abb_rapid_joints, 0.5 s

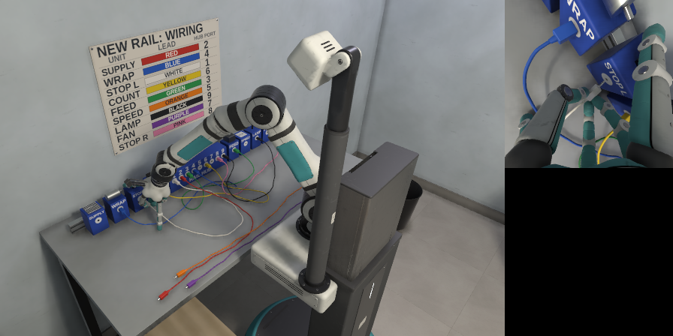R joints -30 25 107 -21 22 134, 619 287 50, 46 11 -88, 8 -99 -8, 10, tips 0 -13 147, 106 -35 136, 7 11 147, -8 11 146, -105 -34 136. Torso joints 543. Base. Camera -408 812 969, 57 -60 -57, -72 -69 1
MoveAbsJ [-30.1,25.0,106.8,-20.8,22.2,134.5], vmax, fine, tool0;
g_MoveTo 10.2;
Set_thumb [0.0,-12.9,147.0];
Set_index [105.6,-34.5,135.7];
Set_middle [7.1,11.0,147.4];
Set_ring [-7.7,10.8,146.0];
Set_little [-105.2,-34.3,136.0];
Set_torso [543.3];
Set_base [0.0,0.0,0.0];

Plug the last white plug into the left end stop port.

MoveAbsJ [-31.2,27.0,101.4,-21.0,30.0,141.3], vmax, fine, tool0;
g_MoveTo 0.0;
Set_thumb [0.0,-9.0,144.7];
Set_index [108.6,-35.5,133.7];
Set_middle [5.1,8.0,145.5];
Set_ring [-7.7,9.8,146.0];
Set_little [-108.2,-35.3,134.0];
Set_base [-0.1,0.0,0.0];
